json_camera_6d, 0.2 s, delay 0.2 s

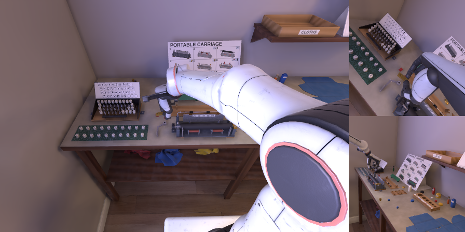R -46 -10 771, 0 71 70, -34 -66 67, 0, tips 24 51 155, 26 81 156, 9 65 89, -15 60 80, -31 60 72. Base. Camera 628, 0 -71 -71
{"arm": {"position": [-0.046, -0.010, 0.771], "rotation": [-0.942, 0.236, -0.240, -0.337, -0.664, 0.668], "gripper": 0.000, "thumb": [0.024, 0.051, 0.155], "index": [0.026, 0.081, 0.156], "middle": [0.009, 0.065, 0.089], "ring": [-0.015, 0.060, 0.080], "little": [-0.031, 0.060, 0.072]}, "base": [0.000, 0.000, 0.000]}

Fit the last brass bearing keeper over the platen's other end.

{"arm": {"position": [-0.030, -0.006, 0.766], "rotation": [-0.801, 0.412, -0.434, -0.599, -0.564, 0.569], "gripper": 0.000, "thumb": [0.026, 0.063, 0.149], "index": [0.028, 0.070, 0.151], "middle": [0.009, 0.065, 0.088], "ring": [-0.015, 0.061, 0.079], "little": [-0.030, 0.059, 0.073]}, "base": [0.000, 0.000, 0.000]}
